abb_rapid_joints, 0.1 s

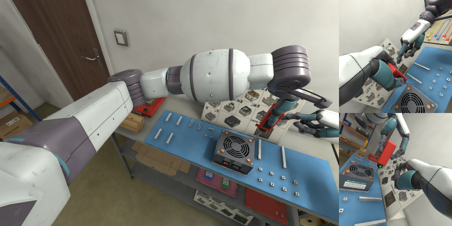R joints 69 74 -69 97 143 -40 -75, 660 -337 1045, 22 42 -88, 43 77 47, 0, tips 44 96 117, 40 136 150, 7 50 80. L joints 85 14 -72 107 46 -84 51, 621 -207 1124, 2 -1 -100, -83 55 -2, 34, tips 32 -30 153, 28 -88 154, 6 -81 153. Torso joints 541. Base. Head 20 46. Camera 138 28 1521, 66 24 -72, 34 -94 0
T_ROB_R: MoveAbsJ [69.1,74.2,-69.0,97.4,143.0,-39.7,-75.1], vmax, fine, tool0;
T_ROB_R: g_MoveTo 0.0;
T_ROB_R: Set_thumb [44.4,95.9,117.2];
T_ROB_R: Set_index [40.3,135.6,149.6];
T_ROB_R: Set_middle [7.5,49.8,80.4];
T_ROB_L: MoveAbsJ [85.2,14.5,-72.0,106.6,46.4,-83.6,51.0], vmax, fine, tool0;
T_ROB_L: g_MoveTo 33.9;
T_ROB_L: Set_thumb [31.9,-30.3,153.2];
T_ROB_L: Set_index [28.3,-88.2,154.2];
T_ROB_L: Set_middle [5.6,-81.2,153.0];
Set_torso [541.0];
Set_base [0.0,0.0,0.0];
Set_head [20.2,45.7];

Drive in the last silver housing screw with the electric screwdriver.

T_ROB_R: MoveAbsJ [69.2,74.1,-69.0,97.3,143.0,-39.8,-75.1], vmax, fine, tool0;
T_ROB_R: Set_thumb [44.6,95.9,117.0];
T_ROB_R: Set_index [40.1,136.4,150.1];
T_ROB_R: Set_middle [7.5,49.2,80.6];
T_ROB_L: MoveAbsJ [85.2,14.6,-72.1,106.4,46.8,-83.2,49.8], vmax, fine, tool0;
T_ROB_L: g_MoveTo 18.8;
T_ROB_L: Set_thumb [13.9,-59.3,144.2];
T_ROB_L: Set_index [30.0,-66.4,148.4];
T_ROB_L: Set_middle [5.8,-77.8,152.0];
Set_base [0.1,0.2,0.0];
